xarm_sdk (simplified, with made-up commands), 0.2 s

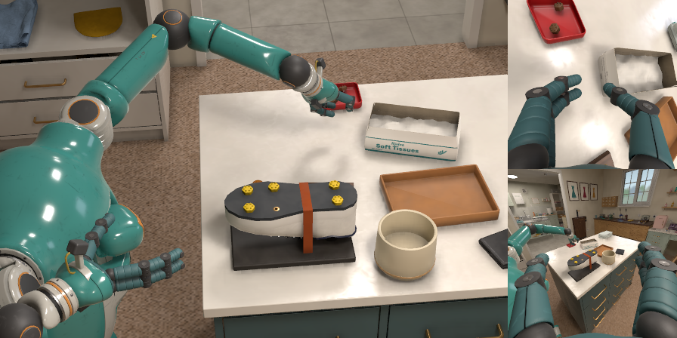R 283 -251 450, 54 84 -7, 84 -54 1, 126, tips 0 -75 146, 12 74 147, -12 74 147. L 560 580 108, 43 47 -77, 90 -28 33, 31, tips 0 25 146, 12 -24 147, -12 -24 147. Base. Camera 603 -1137 1364, -12 75 -65, 99 12 -4
right.set_servo_cartesian([282.7, -250.8, 449.9, 172.1, -86.1, 65.2])
right.set_gripper_position(850)
right.move_thumb(0.0, -74.9, 145.6)
right.move_index(11.5, 73.6, 146.7)
right.move_middle(-11.5, 73.6, 146.7)
left.set_servo_cartesian([560.1, 579.6, 108.0, 156.7, -33.1, 85.9])
left.set_gripper_position(212)
left.move_thumb(0.0, 24.7, 145.6)
left.move_index(11.5, -23.8, 147.1)
left.move_middle(-11.5, -23.8, 146.8)
base.move(0.0, 0.0, 0.0)

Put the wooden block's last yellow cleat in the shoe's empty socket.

right.set_servo_cartesian([282.6, -250.5, 450.0, 171.9, -86.1, 65.4])
left.set_servo_cartesian([564.6, 526.6, 104.3, 156.1, -24.2, 93.7])
left.set_gripper_position(213)
left.move_thumb(0.0, 24.7, 145.5)
left.move_index(11.5, -23.7, 147.1)
left.move_middle(-11.5, -24.6, 146.7)
base.move(0.0, -0.2, 0.0)
